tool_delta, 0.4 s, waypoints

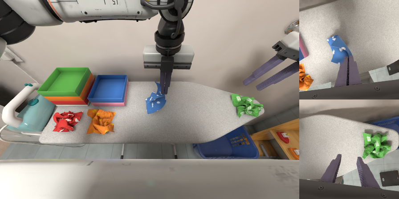R 414 289 277, -19 98 3, 93 19 -30, 45. L 58 301 256, 6 100 -1, 99 -6 -12, 2. Base. Head 0 55. Camera 1344, 0 82 57, 100 0 0

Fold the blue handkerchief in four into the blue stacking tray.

R486455498513490527503 L501486459496498515498 B500500500 E500500
